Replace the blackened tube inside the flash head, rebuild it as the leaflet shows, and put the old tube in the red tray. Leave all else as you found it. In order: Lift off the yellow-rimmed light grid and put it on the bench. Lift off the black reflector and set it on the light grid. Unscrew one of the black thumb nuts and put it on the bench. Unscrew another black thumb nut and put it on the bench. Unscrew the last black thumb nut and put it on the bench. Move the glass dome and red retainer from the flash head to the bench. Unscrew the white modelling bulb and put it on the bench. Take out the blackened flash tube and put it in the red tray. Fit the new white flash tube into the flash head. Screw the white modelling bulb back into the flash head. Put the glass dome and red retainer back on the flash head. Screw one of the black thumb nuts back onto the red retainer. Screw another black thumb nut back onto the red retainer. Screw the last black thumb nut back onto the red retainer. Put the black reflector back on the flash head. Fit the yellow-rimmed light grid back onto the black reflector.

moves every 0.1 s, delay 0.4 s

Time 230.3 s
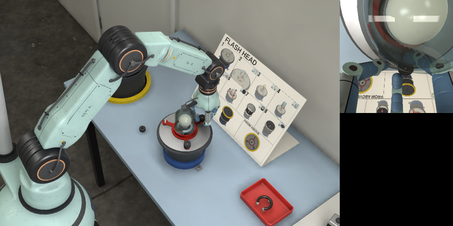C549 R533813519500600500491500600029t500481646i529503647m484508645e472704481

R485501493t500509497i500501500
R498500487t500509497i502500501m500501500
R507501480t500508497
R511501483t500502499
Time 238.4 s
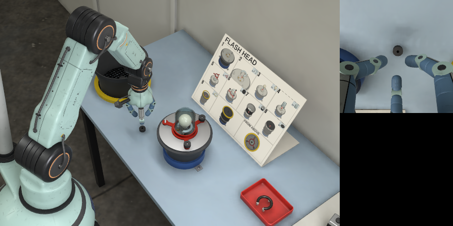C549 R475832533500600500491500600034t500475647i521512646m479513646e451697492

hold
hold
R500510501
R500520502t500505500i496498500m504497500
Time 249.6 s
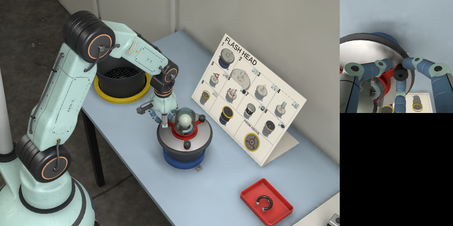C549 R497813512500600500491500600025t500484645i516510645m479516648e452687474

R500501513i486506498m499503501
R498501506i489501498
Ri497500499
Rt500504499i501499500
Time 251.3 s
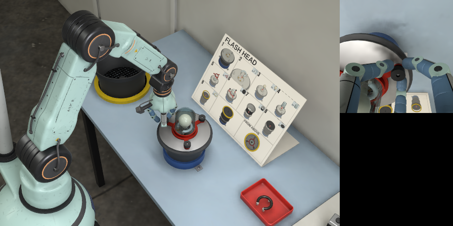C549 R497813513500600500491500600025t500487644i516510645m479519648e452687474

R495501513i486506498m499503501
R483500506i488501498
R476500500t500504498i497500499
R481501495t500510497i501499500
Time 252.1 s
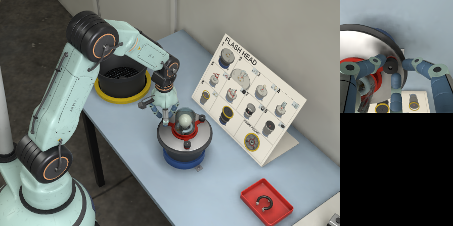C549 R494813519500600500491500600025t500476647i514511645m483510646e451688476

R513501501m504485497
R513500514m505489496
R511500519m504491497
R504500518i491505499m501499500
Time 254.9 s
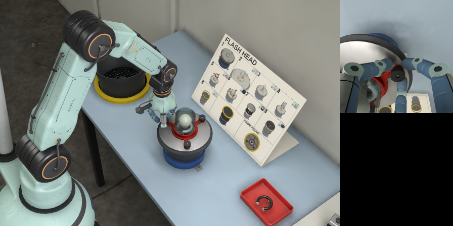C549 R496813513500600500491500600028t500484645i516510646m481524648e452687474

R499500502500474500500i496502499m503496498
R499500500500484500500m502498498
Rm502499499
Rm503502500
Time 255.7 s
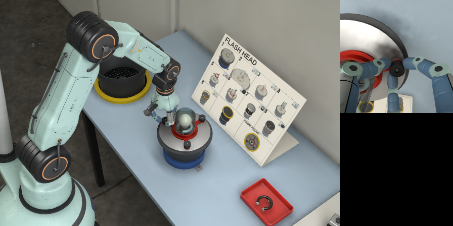C549 R497814516500600500464500593023t500481646i516511646m481503645e453689476

Rt500507496i490493495m513493494
Rt500509495i487492493m514491492
Rt500506497i491495496m510493494
Rt500508496i490495495m512492493
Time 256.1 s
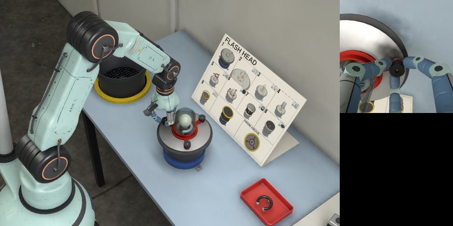C549 R497813516500600500464500593022t500483647i517510646m482509647e453688476

Rt500509495i488494494m514491492
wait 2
R500499500500507500500t500509496
R500499500500514500500
R500499500500516500500
R500499500500516500500i487496495m512490493
R499499500500516500500t500510495i485496494m512488492
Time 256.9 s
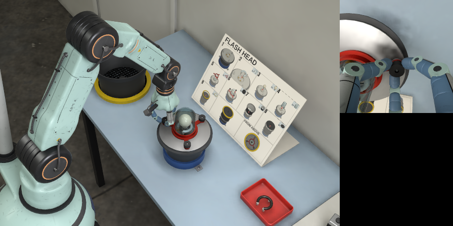C549 R497814516500600500468500595020t500484645i516509645m483507646e453689476

R499499500500516500500t500512494i483496492m513487490
R500500500500494500500m513487491
Ri482497492
Ri483496492
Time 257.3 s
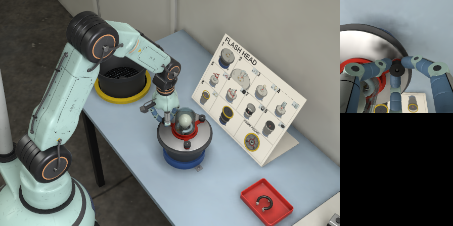C549 R497814516500600500492500600019t500484646i517508646m484507646e453689476

hold
hold
Rt500506497i492497496m507494496
R500499500t500499500i499500500m501500500
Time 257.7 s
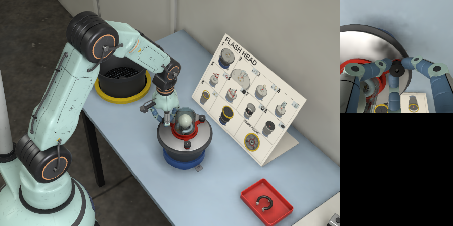C549 R497814516500600500486500599020t500483646i517509646m483505645e453689476

Rt500498500i502501500m498501500
Rt500496500i503502500m496502500
Rt500496500i503503500
hold
Rt500497500m498503500
Rt500497501m499504501
R500494500t500497501i501500501m499505501
R500484500
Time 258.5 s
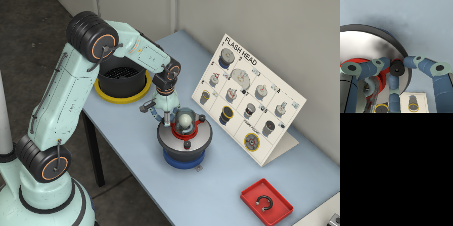C549 R497813516500600500486500599028t500479646i520512646m479507645e453689476

R500471500i501500500
R500459500t500499500
R500455500
R500461500m500501500
R499470503t500488500i511506500m490507500
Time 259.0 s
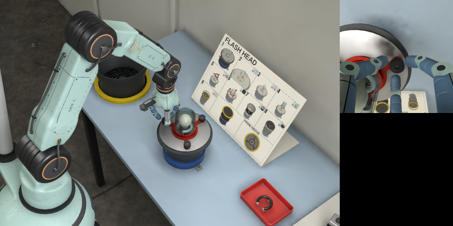C549 R497809516500600500486500599033t500476647i521512647m479511646e450686473

R496482508t500476500i521512500m479512500
R490491518t500467500i530517500m470517500
R483498531t500463500i534519500m466519500
R478503540500501500500t500465500i532519500m468519500
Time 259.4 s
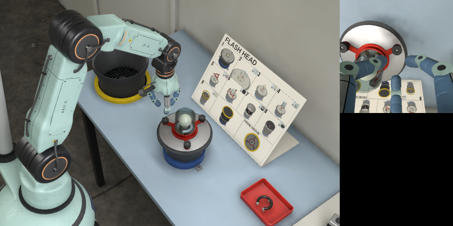C549 R497791516500600500486500599034t500475647i521512646m478512646e443681467

R476506544i522513499m478513499
R475509546
R475510546501501500500t500495499
R475510545t500498499
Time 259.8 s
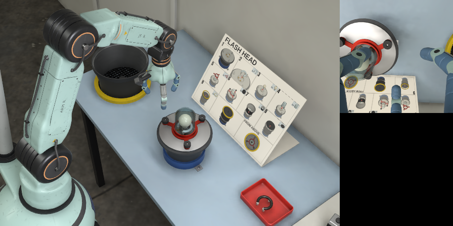C549 R492787526500600500486500599110t500436648i554531648m446531648e442682471

R475510545501501500500t500500499
R476511544t500501500
R475512545
R475513545501501500500
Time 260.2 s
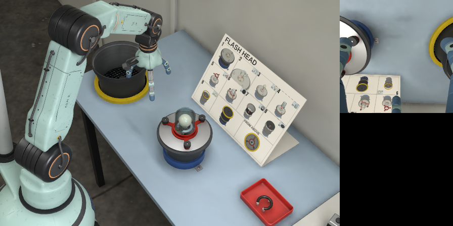C549 R481791546500600499488501599143t500418647i570541647m430540647e443687483

R475513545
R475513544
R475514545501501500500
R477514542
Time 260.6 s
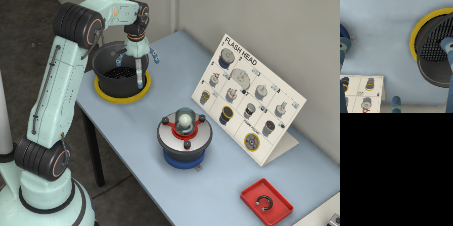C549 R470796566500600499489501599143t500418647i570541647m430541647e441695496

R478515540501501500500
R482514533
R489512521
R495509511
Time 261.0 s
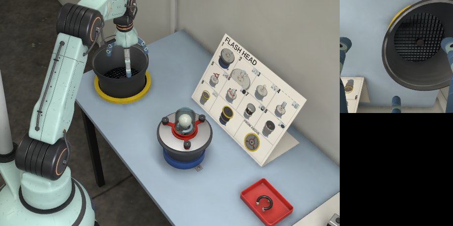C549 R459802585500600499491501600143t500418647i570541647m430541647e438706510

R498504504
hold
hold
hold
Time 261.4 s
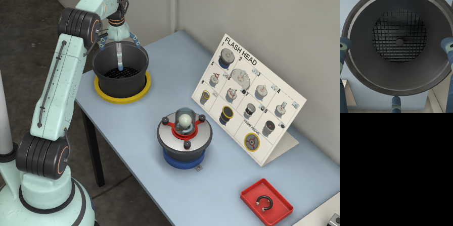C549 R452807597500600499491501600143t500418647i570541647m430541647e436716518

R500507500
R499514500501500500500
R499519500502500500500
R500521499
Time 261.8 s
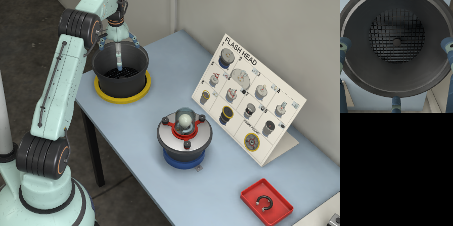C549 R451808598500600500491500600143t500418647i570541647m430541647e436715518

R500518499501500500500
R500513499
R500506500501500500500
hold
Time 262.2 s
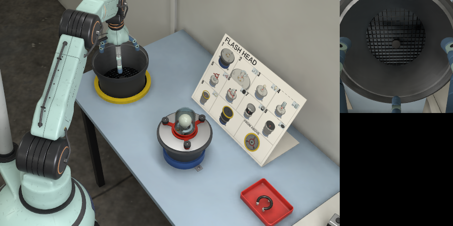C549 R451814598500600502491498600143t500418647i570541647m430541647e436717519

hold
Rt500499500i501501500
Rt500495498i505503498m495503498
Rt500486492i513507493m487508493
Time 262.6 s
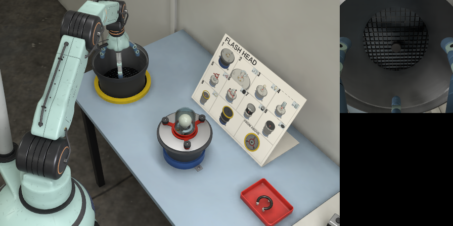C549 R451819598500600503491497600143t500418647i570541647m430541647e437718520

Rt500478485i520511486m480512486
Rt500477483i520512484m480512484
Rt500485487
Ri508505493m492504493
Rt500493493i509506491m492505492
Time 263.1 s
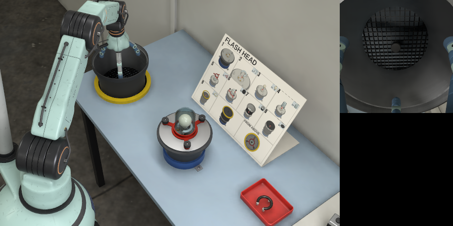C549 R451819598500600503491497600143t500410642i578545643m422545643e437718520

Rt500492493i510506490m490505491
Rt500490492i512507488m489506490
R500497500t500489491i513508487m488507488
R500491500t500488490i514509485m487508486
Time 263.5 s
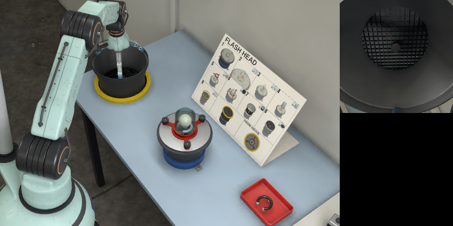C549 R451819598500600503491497600143t500397631i588551635m412551635e437718520

R500482500i515510484m485508485
R500473500t500487489i516511482m484509483
R503464497t500486488i518512480m483510482
R507456492t500484487i519512477m482510479
R512454483t500483485i521513474m480511476
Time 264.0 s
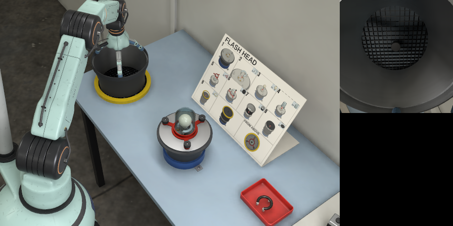C549 R451815598500600503491497600143t500397631i588550635m412551635e436716519

R517458475t500482484i522513472m479512474
R522462469t500482483i523514470m478512472
R524465466t500481482i524515468m477513470
R526468463t500480481i525515466m476513468
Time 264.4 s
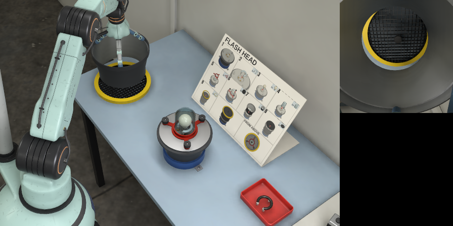C549 R454798594500600503491497600143t500397631i588550637m412551637e437707512

R526472462t500479481i524515467m477513468
R528474461t500479480i523514468m478513470
R528476461t500478480i522514469m479512471
R529477459t500478479i522514470m480512472
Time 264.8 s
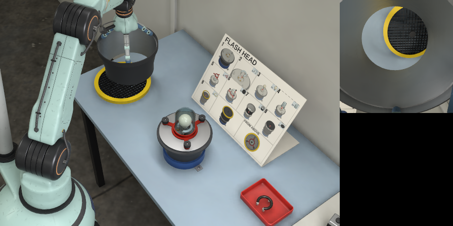C549 R464783580500600504491496600143t500397631i588550637m412551637e439696498

R528478459t500477478i521514471m481511473
R528480460t500477477i520514472m482511474
R529481459i519513472m483511475
R530482457i518513473m483511475
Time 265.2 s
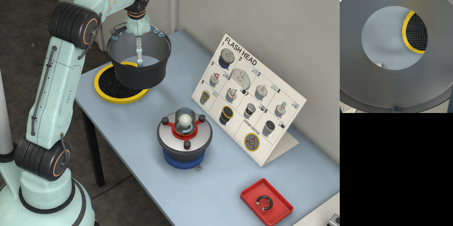C549 R477772562500600504491496600143t500396631i588550637m412550637e440687485

R530483457t500478477i517513474m484512475
R530486458499501501500i516514475m483512475
R531489457i516514475m484513475
R531494457t500479478i516514475m484513475
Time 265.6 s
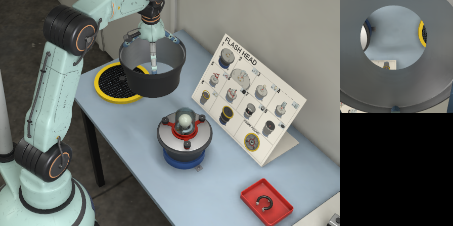C549 R489764544500600504491496600143t500395630i588548638m412549638e440682473

R530500457i516514475m484513475
R527508460i516514475m484513475
R523517467i516514475m484513475
R517525476i516514475m484513475
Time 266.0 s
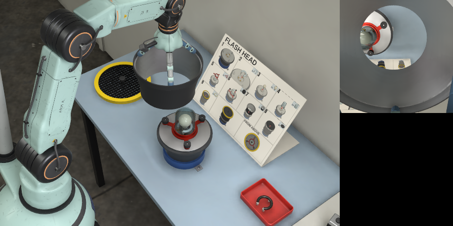C549 R503760525499600504492496600143t500395630i588549638m412549637e441680466

R511531484i515514475m484513475
R505532491i515514475m485513476
R501529497i515514475m485513476
R500524500i515514475m485513476
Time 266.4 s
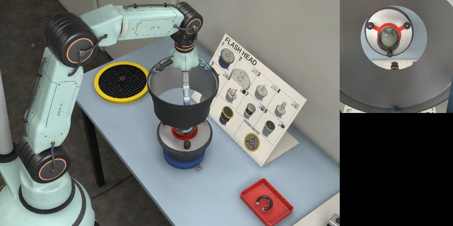C549 R513767511499600503491497600143t500396630i587549638m412550637e444680463

R500520500i515514475m485513476
R500514500i515514475m485513476
Rt500477477i515514475m485513475
Ri515514475m485513476
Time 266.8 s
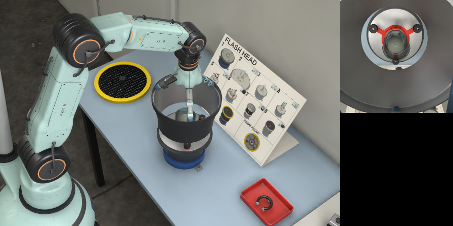C549 R514780509499600503492497600143t500396630i587550637m412550637e448682465

Rt500476477i515514475m485513476
Ri515514475m485513476
R499500501i515514475m485513476
R498501501501500499500i515514474m485513475
